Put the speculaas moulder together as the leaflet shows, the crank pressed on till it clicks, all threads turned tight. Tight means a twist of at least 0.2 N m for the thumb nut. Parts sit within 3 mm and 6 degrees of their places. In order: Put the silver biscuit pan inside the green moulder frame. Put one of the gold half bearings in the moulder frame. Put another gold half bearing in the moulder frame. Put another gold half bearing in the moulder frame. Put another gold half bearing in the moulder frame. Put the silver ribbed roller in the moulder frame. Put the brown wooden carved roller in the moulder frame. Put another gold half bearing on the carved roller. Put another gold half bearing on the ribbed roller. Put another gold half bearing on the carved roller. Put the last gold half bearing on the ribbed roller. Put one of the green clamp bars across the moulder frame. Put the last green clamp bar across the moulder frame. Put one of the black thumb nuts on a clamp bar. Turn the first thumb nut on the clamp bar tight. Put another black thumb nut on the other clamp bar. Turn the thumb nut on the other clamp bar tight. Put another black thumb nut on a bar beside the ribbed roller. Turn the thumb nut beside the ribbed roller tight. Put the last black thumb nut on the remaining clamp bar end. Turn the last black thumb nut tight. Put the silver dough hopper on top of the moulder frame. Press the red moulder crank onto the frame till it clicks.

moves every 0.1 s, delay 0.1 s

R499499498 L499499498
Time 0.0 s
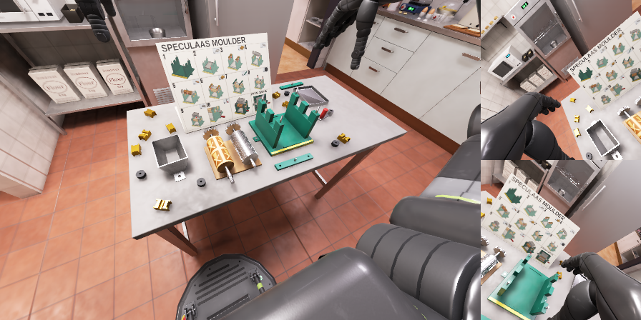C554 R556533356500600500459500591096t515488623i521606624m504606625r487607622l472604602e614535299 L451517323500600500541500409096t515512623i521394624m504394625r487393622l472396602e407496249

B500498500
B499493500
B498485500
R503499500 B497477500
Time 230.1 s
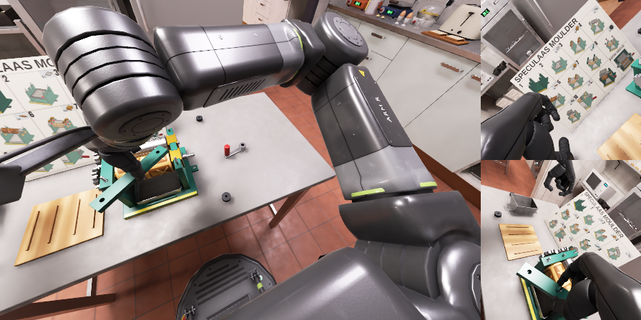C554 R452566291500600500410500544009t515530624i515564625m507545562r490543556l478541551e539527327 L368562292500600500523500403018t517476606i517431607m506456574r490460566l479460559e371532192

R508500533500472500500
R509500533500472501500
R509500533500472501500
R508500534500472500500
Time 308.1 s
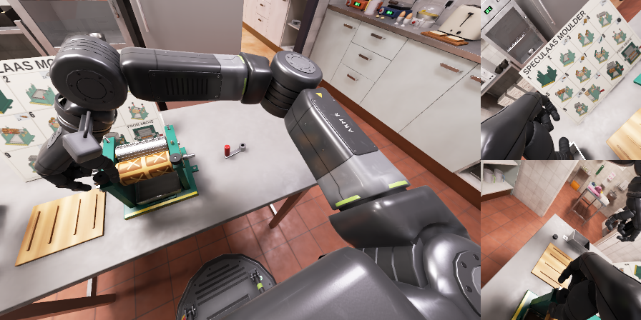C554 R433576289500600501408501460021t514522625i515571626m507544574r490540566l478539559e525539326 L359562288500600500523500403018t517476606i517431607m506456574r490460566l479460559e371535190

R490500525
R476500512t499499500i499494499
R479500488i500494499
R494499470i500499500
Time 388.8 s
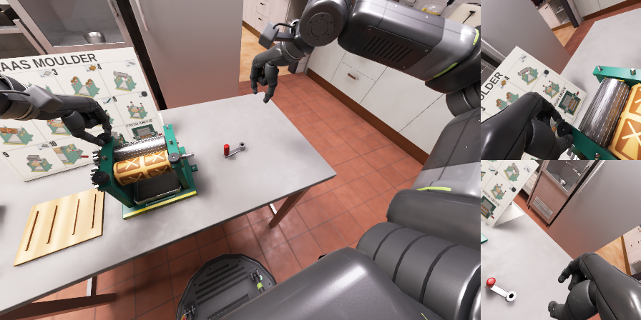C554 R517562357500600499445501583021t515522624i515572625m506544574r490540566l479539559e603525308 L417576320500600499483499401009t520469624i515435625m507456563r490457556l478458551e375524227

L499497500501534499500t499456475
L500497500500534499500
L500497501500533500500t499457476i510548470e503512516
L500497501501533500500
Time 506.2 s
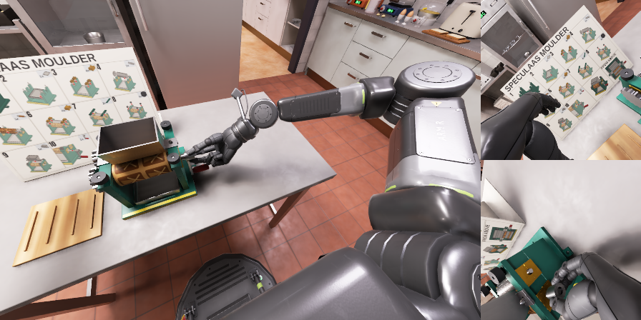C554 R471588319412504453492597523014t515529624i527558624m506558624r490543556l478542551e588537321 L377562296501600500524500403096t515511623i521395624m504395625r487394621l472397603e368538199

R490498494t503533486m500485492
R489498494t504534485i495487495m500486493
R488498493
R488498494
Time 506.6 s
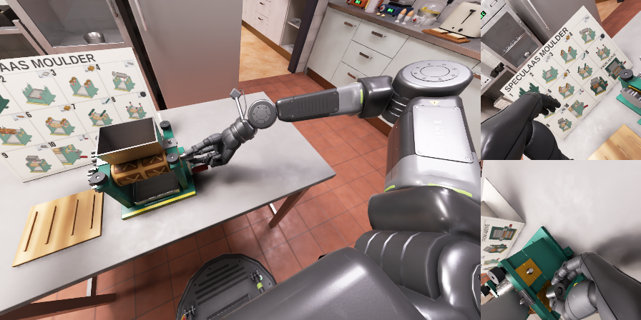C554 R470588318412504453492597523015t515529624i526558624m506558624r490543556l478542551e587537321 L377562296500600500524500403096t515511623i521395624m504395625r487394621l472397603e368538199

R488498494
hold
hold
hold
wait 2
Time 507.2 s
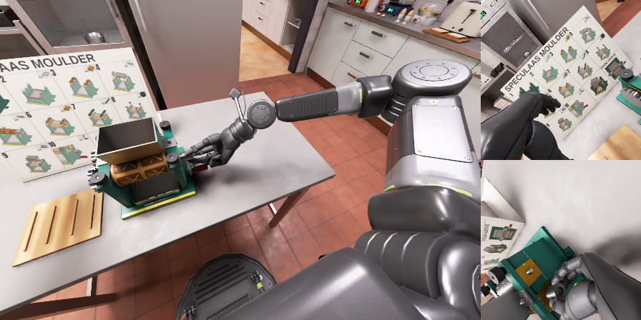C554 R469588318412504453492597523015t515529624i526558625m506558623r490543556l478542551e586537321 L377562296501600500524500403096t515511623i521395624m504395625r487394621l472397603e367538199

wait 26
R491498495
R494498496
R496498497
R498498498
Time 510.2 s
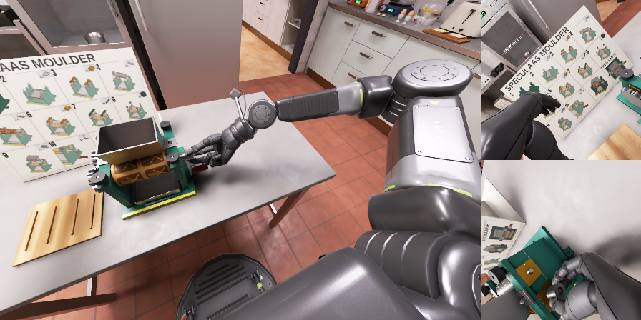C554 R470588318412504453492597523015t515529624i526559625m506558623r490543556l478542551e587537321 L377562296501600500524500403096t515511623i521395624m504395625r487394621l472397603e368538199

R501498499
R503498500
R505499501
R507499502
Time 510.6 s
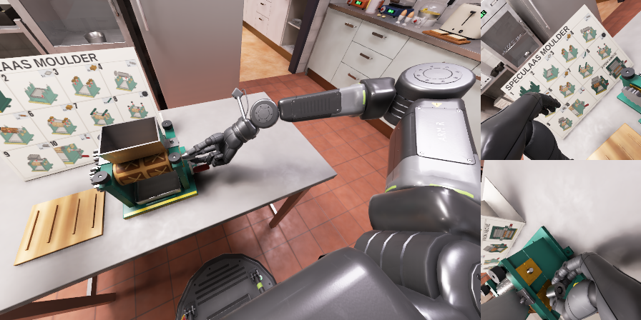C554 R471588319412504452492597523015t515530624i526560625m506559624r490543556l478542551e589538321 L378562296501600500524500403096t515511623i521395624m504395625r487394621l472397603e369538199

Ri494484493m499484492
hold
hold
hold
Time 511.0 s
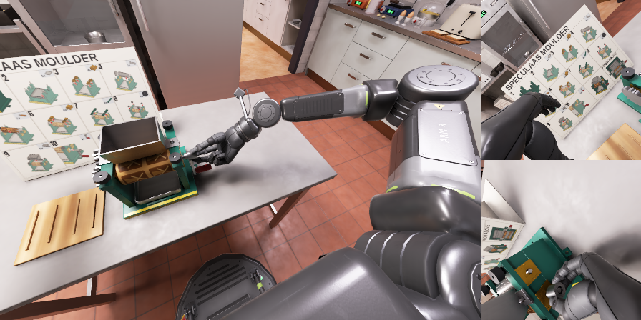C554 R473588319412504452492597523015t516530624i525561625m505559625r490543556l478542551e591538320 L378562296501600500524500403096t515511623i521395624m504395625r487394621l472397603e369538199

hold
hold
Rt502532486i496482493
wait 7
Rt501532486m500484491
hold
hold
hold
hold
hold
Rt500531486i496483493
hold
hold
hold
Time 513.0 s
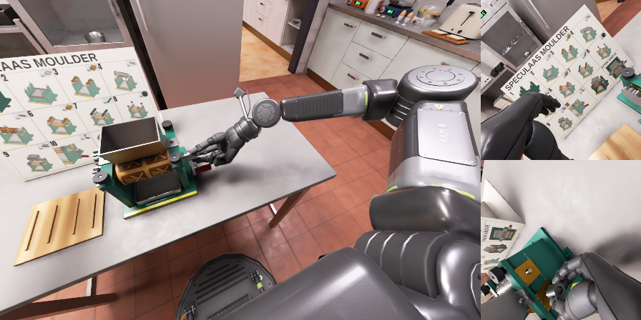C554 R473588319412504452492597523015t516530624i525561625m506559624r490543556l478542551e591538320 L378562296501600500524500403096t515511623i521395624m504395625r487394621l472397603e369538199

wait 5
Rt499531487m499483491
hold
hold
R504500500
hold
Rt500528489i497487495m502485492
R502500499t499524491i497489496m503487493
R501500498t498521493m503488494
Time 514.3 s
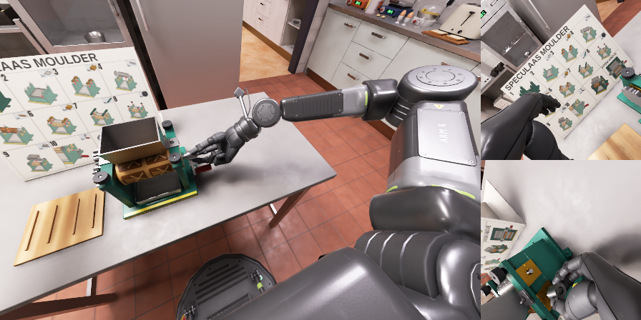C554 R473588319412504453492597523014t514530624i525560625m503558624r490543556l478542551e591538320 L378562296501600500524500403096t515511623i521395624m504395625r487394621l472397603e369538199

R500499498504500502500t498519494i498491497m501489495
R499499498508500504500t498518494i498492497m500490495
R499499498510500505500
R500499498509500504500t498517495
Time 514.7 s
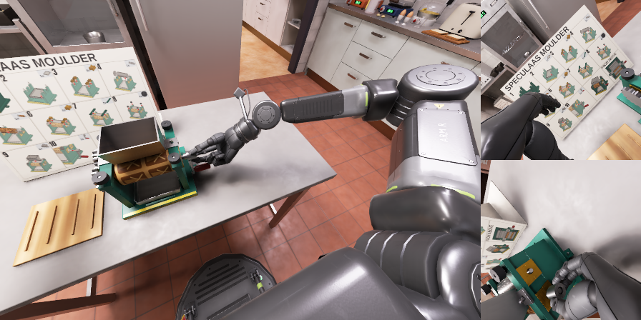C554 R472588319412504453490596528016t514529624i525560625m505559624r490543556l478542551e591538320 L378562296501600500524500403096t515511623i521395624m504395625r487394621l472397603e369538199

R500499498506500503500m500491496
Rt498516495i497493498
hold
hold
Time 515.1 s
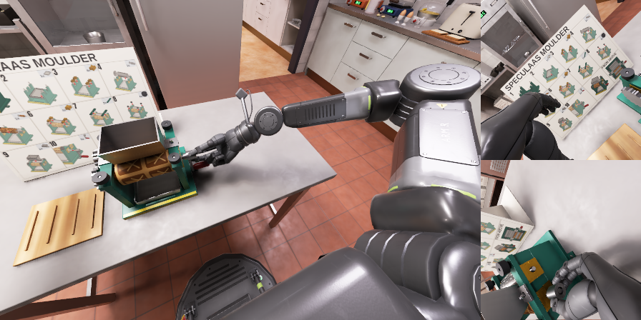C554 R472588319412505453486592536016t514529624i525560625m505559624r490543556l478542551e591537320 L378562296501600500524500403096t515511623i521395624m504395625r487394621l472397603e369538199

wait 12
Rt499511497i499495498m500494497
Rt500503499i500498499m500498499
Rt500499500i500501500m500501500
Rt500499500i500501500m500501500
Rt500498500i499502500m500502500
Rt500498500i499502500m500503501
Rt500495500i499507500m500509501r500499502l500499501
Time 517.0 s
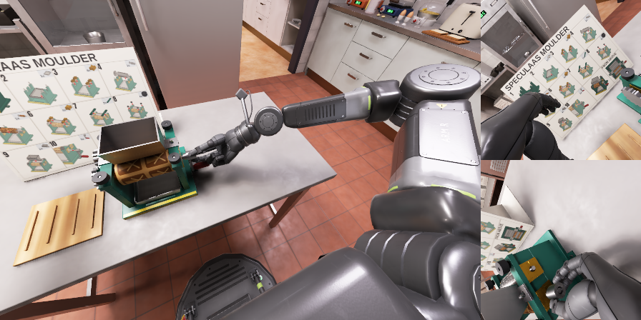C554 R472588319412505453486592536020t514527624i525564625m505560624r490543556l478542551e591538320 L378562296501600500524500403096t515511623i521395624m504395625r487394621l472397603e369538199

Rt500495500i499510500m501514502r500498504l500499504
Rt501496500m501515502r500499503l501498506
Ri500503500m501513502r500499506l501500504
Ri500499500m501510501l500500503
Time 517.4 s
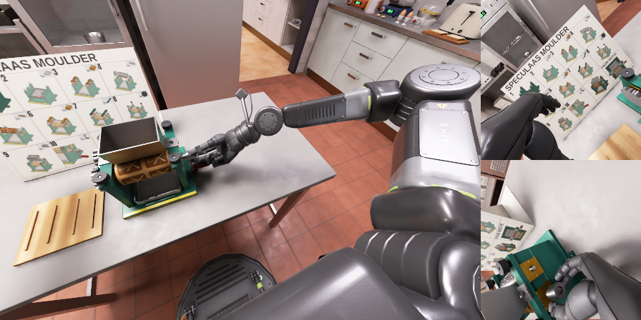C554 R472588319412504453486592536035t514522624i524573625m506570624r490541559l478540554e591538320 L378562296501600500524500403096t515511623i521395624m504395625r487394621l472397603e369538199

Rm501507501r500500504l500500502
Rr500500502
Rm500505502r500500502l501500501
Rm500504502l501500501
hold
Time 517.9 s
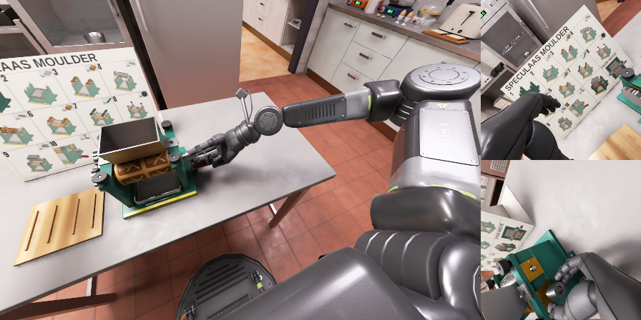C554 R472588319412505453486592536038t515521624i524572625m507574624r490541565l478540558e591537320 L377562297501600500524500403096t515511623i521395624m504395625r487394621l472397603e369538199

Rm500504502
Rm500503502r500499501l500499501
hold
hold
hold
Rm500503501
Rm500502501
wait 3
Rm500502501
Rm500501501
hold
Rt500503500i500498500m500498500
Rt500505500i500496500m500494500
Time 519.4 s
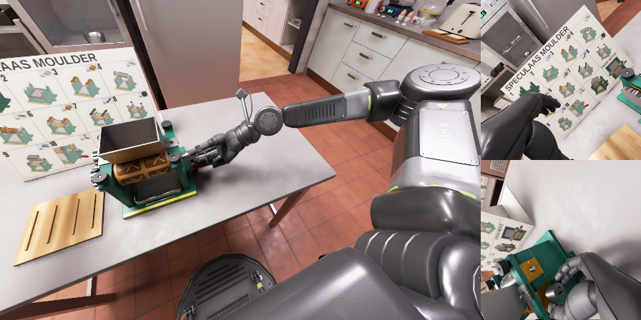C554 R472588319412505453486592536037t515521624i524572625m507573626r490540566l478539560e591537320 L378562296501600500524500403096t515511623i521395624m504395625r487394621l472397603e369538199

Rt500505500i500496500
Rt500504500i500496500m500494499
Rt500504500i500496500m500494499
Rt500504500i500496500m500494500
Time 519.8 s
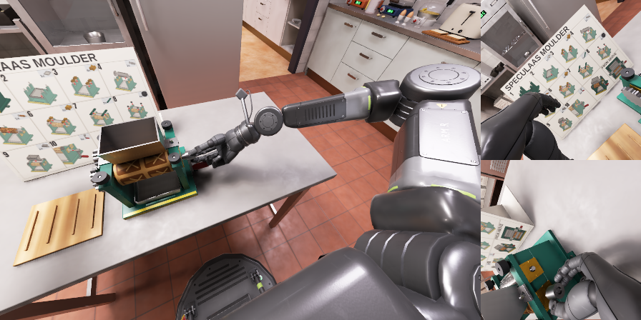C554 R472588319412505453486592536027t515526624i524568625m506568626r490540566l478539560e591537320 L378562296501600500524500403096t515511623i521395624m504395625r487394621l472397603e369538199

Rt500504500i500496500m500495500
Rt500499500i500495500m500495500
Ri500500499m500494500
Rt500504499i500499499m500499499
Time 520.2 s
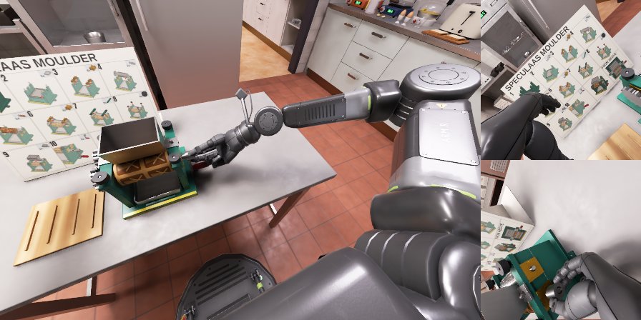C554 R472588319412504453486592536020t515528625i524564626m507562625r490540566l478539560e591538320 L378562296501600500524500403096t515511623i521395624m504395625r487394621l472397603e369538199

Rt501512497i499496499m500497498r500501498l501500499
Rt502518495i499493498m499495497r500500497l501500497
Rt501513497i499494499m499495498r500500497
Ri499493498r500500497l501500497
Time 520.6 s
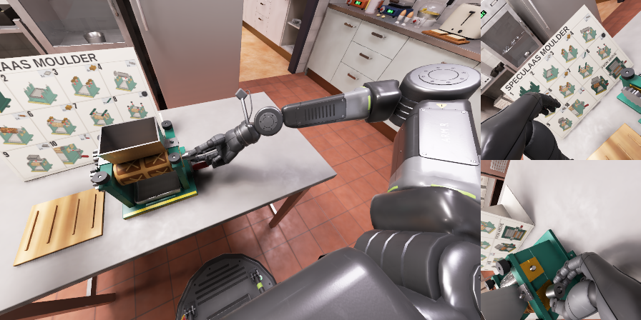C554 R472588319412504453486592536018t515529624i524564625m506561625r490540565l479539558e591537320 L378562296501600500524500403096t515511623i521395624m504395625r487394621l472397603e369538199

Rr500500497l501501497
Rt501513496r500500497
Rr500500497l500500498
Rt502514496i499493498r500501497l500500498
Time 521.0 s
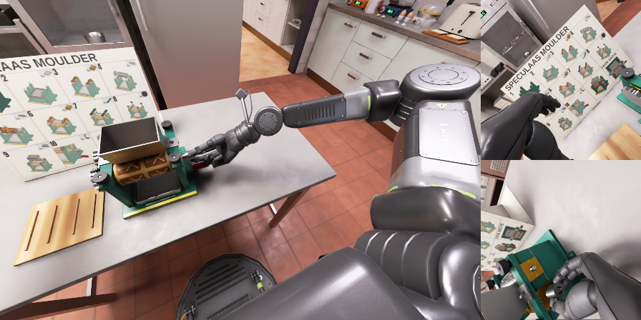C554 R472588319412504453486592536018t515530624i524563625m506560625r490540560l479540554e591538320 L378562296501600500524500403096t515511623i521395624m504395625r487394621l472397603e369538199

Rm500495498l500500498
Ri499492498r500501498l500501498
Rt502515496r500501498
Rl500501499
Rr499501499l500501499
Rr499501499
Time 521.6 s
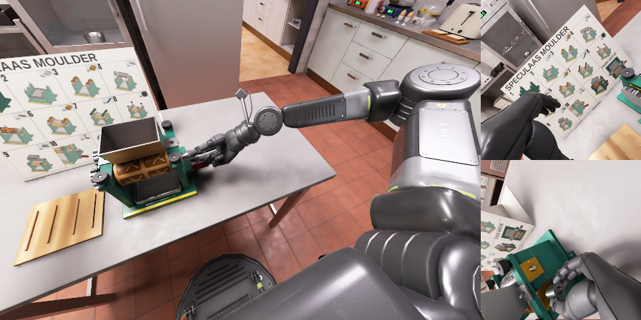C554 R472588319412504453486592536017t515530624i524563625m506560625r490542556l478541551e591538320 L378562297501600500524500403096t515511623i521395624m504395625r487394621l472397603e369538199

hold
Rt502516495i498492497m500495498r500501499
Rt502517495i498491497
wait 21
R501499500
R501499500499500499500
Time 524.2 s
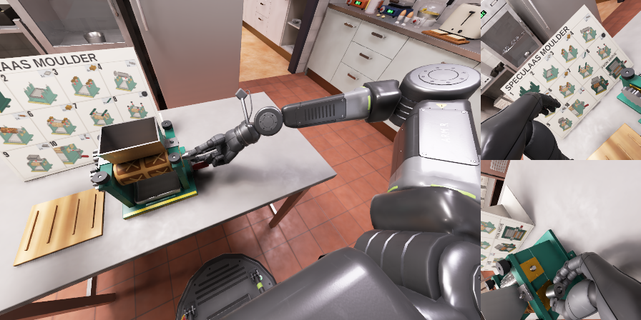C554 R472588319412504453486592536017t515530624i524563625m506560625r490543556l478541551e591538320 L378562296501600500524500403096t515511623i521395624m504395625r487394621l472397603e369538199

R502499500496500498500
R502499500494499497500
R502499500495500498500t501517495i498490497
hold
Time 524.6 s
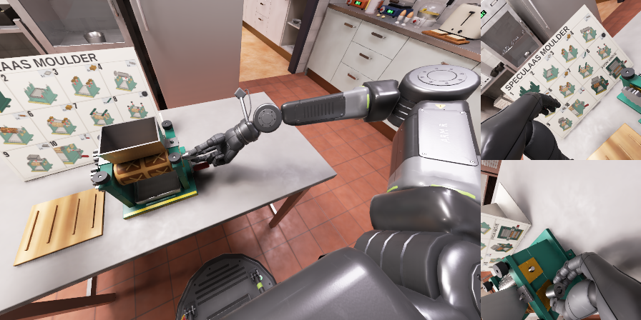C554 R472588319412504453488594531017t515530624i524563625m506560625r490543556l478541551e591538320 L378562296501600500524500403096t515511623i521395624m504395625r487394621l472397603e369538199

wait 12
Rt502516495i498489496
Rt501508498i499494498m500498499
Rt499500500i500500501m500499500
Rt500499500i500501500m500501500
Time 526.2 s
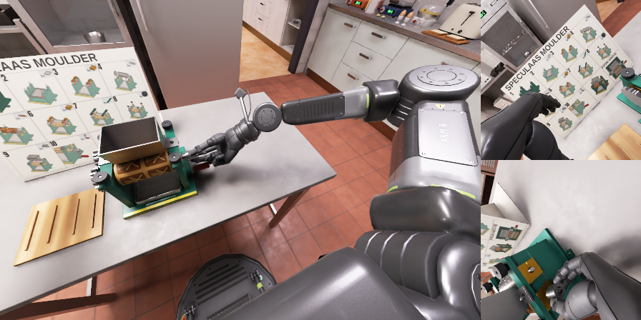C554 R472588319412504453489595530017t514530624i524563625m506560625r490543556l478541551e591538320 L378562296501600500524500403096t515511623i521395624m504395625r487394621l472397603e369538199

R501499500t500499500i500502500m500502500
Rt500499500i500502500m500502500
Rt500498500i500503500m500503500
Rt501492500i500507500m500509500r500499504l500500502
Rt501494500m500509500r500499503l500499503
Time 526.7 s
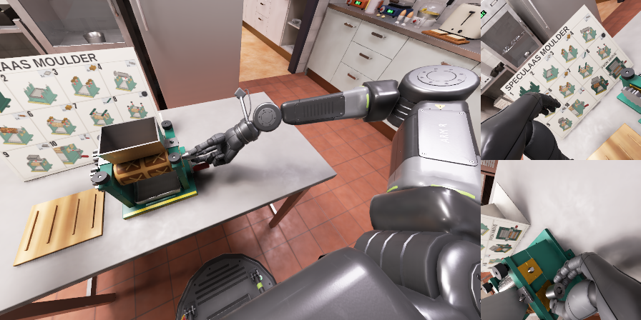C554 R472588319412504453489595530023t514527625i524566626m506563625r490543556l478541551e591538320 L378562296501600500524500403096t515511623i521395624m504395625r487394621l472397603e369538199

Rr500498507l501498506
Rr500499504l500499503
hold
Rr500500502l500500502
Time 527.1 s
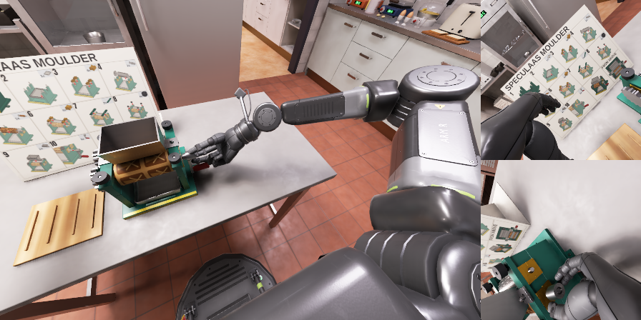C554 R472588319412504453489595530036t515521624i524572626m506572625r490541562l478540556e591538320 L378562296501600500524500403096t515511623i521395624m504395625r487394621l472397603e369538199

Rr500499503
Rr500500502
Rr500500502l501500502
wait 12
Rt500502500i500498500m500499500
Rt500506500i500494500m500495500
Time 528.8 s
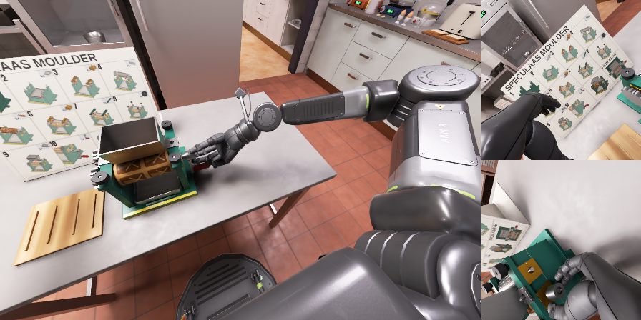C554 R472588319412504453489595530037t515521624i524572626m506572625r490540566l479540559e591538320 L378562296501600500524500403096t515511623i521395624m504395625r487394621l472397603e369538199

hold
Rt500505500i500494500m500495500
Rt500505500i500494500m500495500
Rt500504500i500494500m500495500
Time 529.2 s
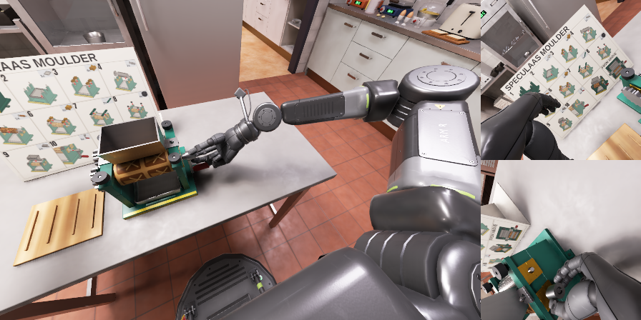C554 R472588319412504453489595530024t515527625i524565626m506566625r490540566l479540559e591538320 L378562296501600500524500403096t515511623i521395624m504395625r487394621l472397603e369538199

Rt500500499i500496500m501495500
Rt500499500i500499500m501495500
Rm500495500
Rt501506499i499495499m500498499
Rt501512497i499492497m499496497r500500497l500500498
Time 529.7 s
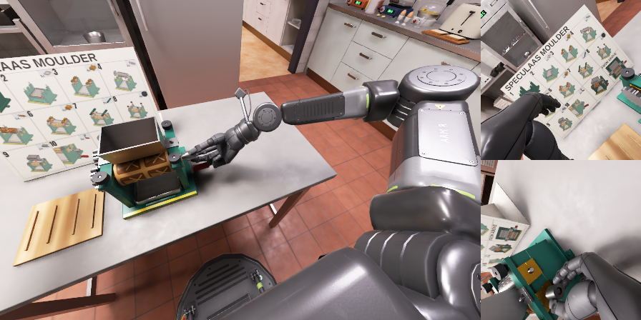C554 R472588319412504453489595530021t515527625i524563626m506561626r490540566l479540559e591538320 L378562296501600500524500403096t515511623i521395624m504395625r487394621l472397603e369538199

Rt501514497i499491498m500495497
Rt501513497m500494498r500500497l501500497
Ri498491498m500494498r500500497
Ri498491497l501501498
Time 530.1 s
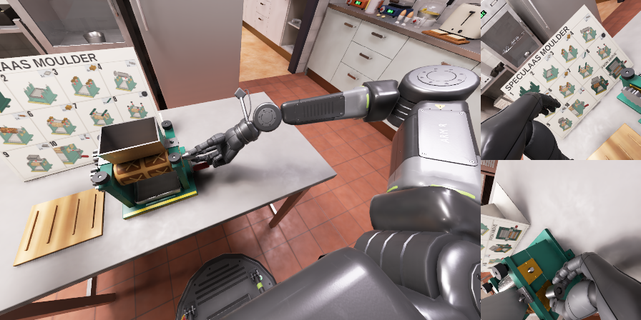C554 R472588319412504453489595530018t515529624i525562626m507561625r490540563l479540556e591538320 L378562296501600500524500403096t515511623i521395624m504395625r487394621l472397603e369538199

Rt501513496r500500497l500500498
Ri498490497l500500498
Rt502514496r500501497l500500498
Rl500501498
Rm499493497r500501498l500501498
Rt502515496r500501498
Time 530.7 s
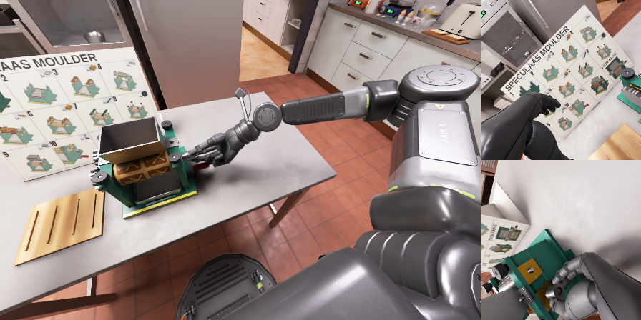C554 R472588319412504453489595530017t515529624i524562626m506560625r490541558l479541553e591538320 L378562296501600500524500403096t515511623i521395624m504395625r487394621l472397603e369538199

Rl500501499
Ri498489496r499501499l500501499
Rr499501499
hold
Rt502516495r500501499
Rt502517495
hold
Ri497489496
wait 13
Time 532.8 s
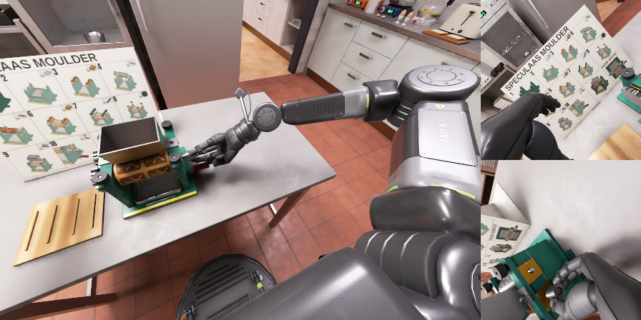C554 R472588319412504453489595530017t515529624i524562626m506560625r490543556l478542551e591538320 L378562296501600500524500403096t515511623i521395624m504395625r487394621l472397603e369538199

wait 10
R502499499
hold
hold
hold
hold
hold
hold
hold
Rt501517495i498487496m501494498
hold
hold
hold
hold
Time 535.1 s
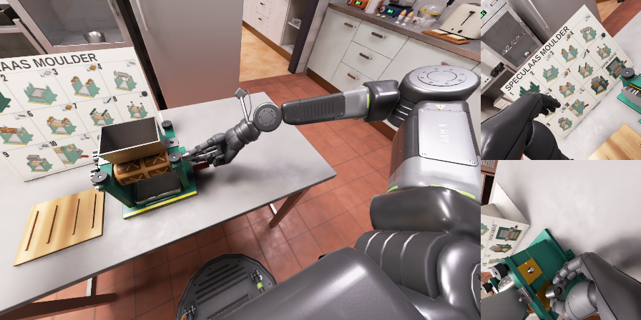C554 R472588319412504453489595530017t515529624i524562626m507560626r490543556l478542551e591538320 L378562296501600500524500403096t515511623i521395624m504395625r487394621l472397603e369538199

hold
Rt500512497i498491497m499496498
Rt500504499i500497499m500499499
Rt500499500i500501500m500501500
Rt500499500i500501500m501501500
Rt500498500i499502500m500502500
Rt500498500i500502500m500502500
Rt500494500i500508500m500509500r500499502l500499501
Rt500493500i500509499m500510500r500498504l500498504
Rt501496500i500506499r500497504l501497504
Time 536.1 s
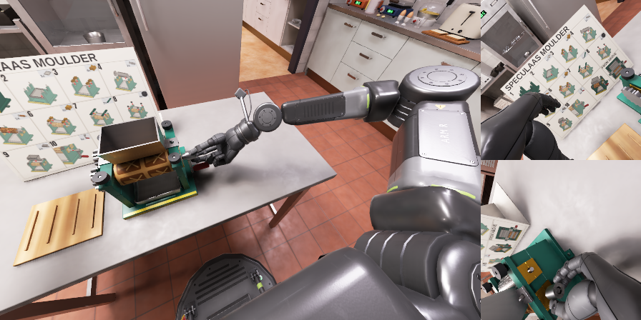C554 R472588319412504453489595530026t514525624i524567626m507565626r490543556l478542551e591538320 L378562296501600500524500403096t515511623i521395624m504395625r487394621l472397603e369538199

Rm499503500r500499505l501499505
hold
Ri500499500r500500503l500500503
Rr500500502
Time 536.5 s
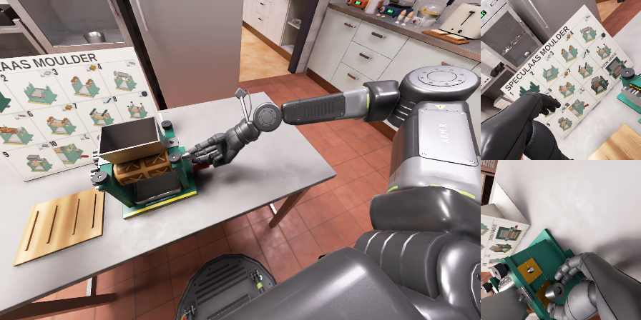C554 R472588319412504453489595530037t515521624i524573625m506573626r490540562l479540557e591538320 L378562296501600500524500403096t515511623i521395624m504395625r487394621l472397603e369538199

Rr500500502l500500502
Rr500500502
Rr500500502
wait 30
R510499503
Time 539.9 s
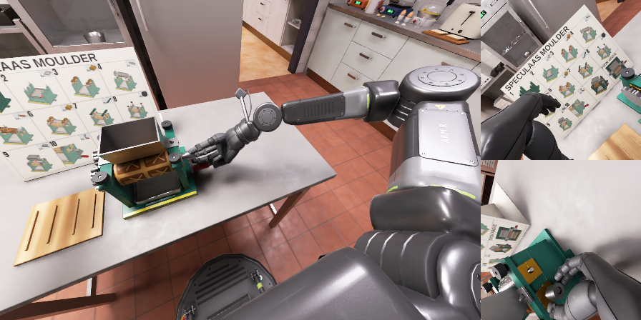C554 R472588319412504453489595530037t515521624i524572625m506573626r490540566l478539559e591538320 L378562296501600500524500403096t515511623i521395624m504395625r487394621l472397603e369538199

R521499507
R532498512e528509483
R538496514e531508479
R542490513e533507475
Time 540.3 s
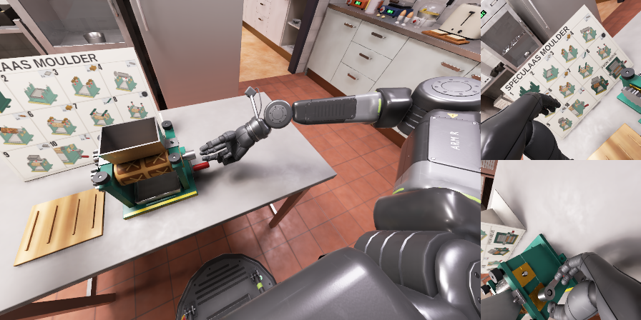C554 R481588323412504453489595530037t515521624i524572625m506573626r490540566l478539559e598541316 L378562297501600500524500403096t515511623i521395624m504395625r487394621l472397603e369538199

R542483510e532507473
R540476507e529505472
R535474504e524503475
R527478502
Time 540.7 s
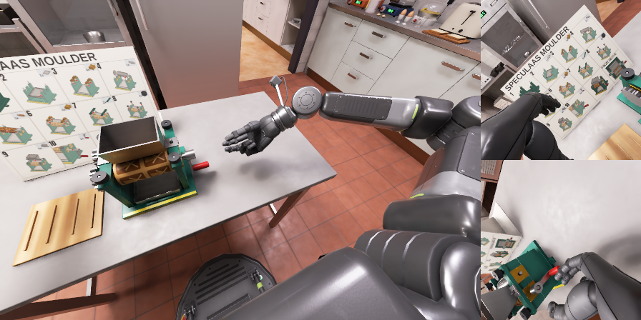C554 R497581327412504453489595530037t515521624i524572625m506573626r490540566l478539559e611543306 L378562296501600500524500403096t515511623i521395624m504395625r487394621l472397603e369538199

R519484501
R510490500
hold
hold
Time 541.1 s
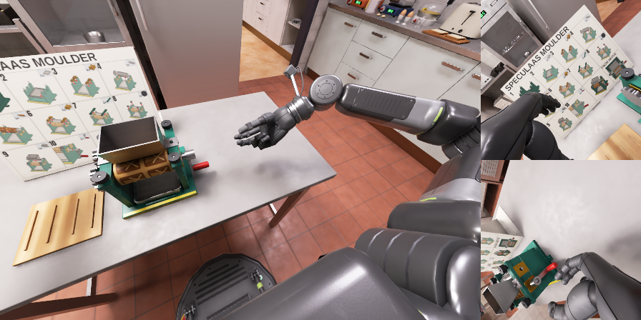C554 R504575327412504453489595530037t515521624i524572625m506573626r490540566l478539559e616544299 L378562296501600500524500403096t515511623i521395624m504395625r487394621l472397603e369538199

hold
hold
hold
R499499500
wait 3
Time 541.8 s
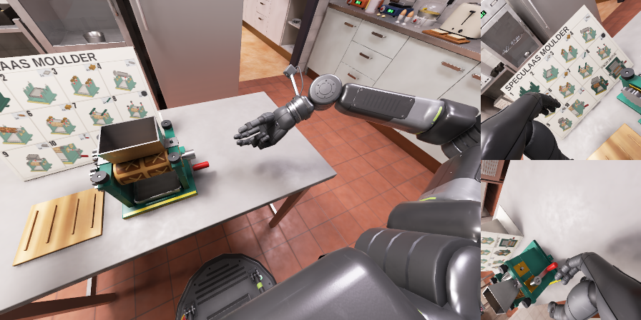C554 R504575327412504453489595530037t515521624i524572625m506573626r490540566l478539559e616544300 L378562296501600500524500403096t515511623i521395624m504395625r487394621l472397603e369538199

hold
hold
hold
hold
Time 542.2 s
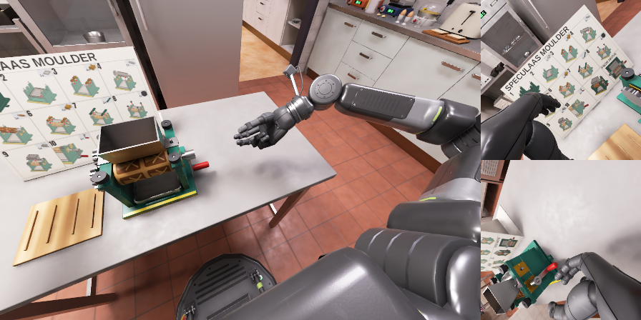C554 R504575327412504453489595530037t515521624i524572625m506573626r490540566l478539559e616544300 L378562296501600500524500403096t515511623i521395624m504395625r487394621l472397603e369538199

hold
hold
hold
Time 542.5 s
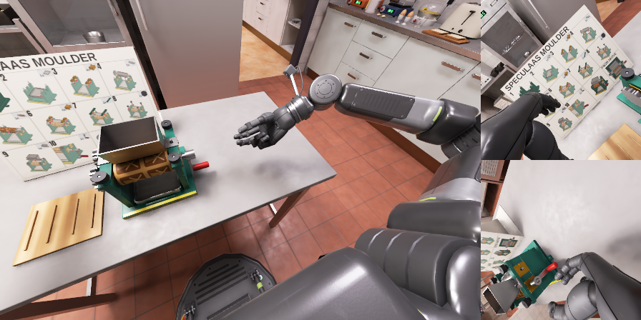C554 R504575327412504453489595530037t515521624i524572625m506573626r490540566l478539559e616544300 L378562296501600500524500403096t515511623i521395624m504395625r487394621l472397603e369538199

hold
hold
hold
hold
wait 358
done
